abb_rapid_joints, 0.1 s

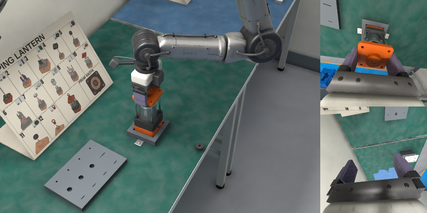R joints 47 17 -37 86 41 -115 38, 576 -150 389, 0 0 -100, 0 100 0, 94. L joints -11 23 -50 123 6 -99 144, 186 96 168, 0 0 -100, -100 0 0, 71. Torso joints 617. Base. Camera 1008 584 1046, -63 -34 -70, -47 88 -1
T_ROB_R: MoveAbsJ [47.2,16.5,-37.4,86.4,41.4,-115.0,38.4], vmax, fine, tool0;
T_ROB_R: g_MoveTo 94.0;
T_ROB_L: MoveAbsJ [-11.0,22.9,-49.6,123.3,6.0,-98.7,144.1], vmax, fine, tool0;
T_ROB_L: g_MoveTo 71.2;
Set_torso [616.7];
Set_base [0.0,0.0,0.0];

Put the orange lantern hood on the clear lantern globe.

T_ROB_R: MoveAbsJ [47.2,16.5,-37.4,86.4,41.4,-115.1,38.4], vmax, fine, tool0;
T_ROB_L: MoveAbsJ [-10.8,23.2,-50.3,120.2,5.9,-95.3,144.4], vmax, fine, tool0;
T_ROB_L: g_MoveTo 67.3;
Set_base [-0.2,0.0,0.0];
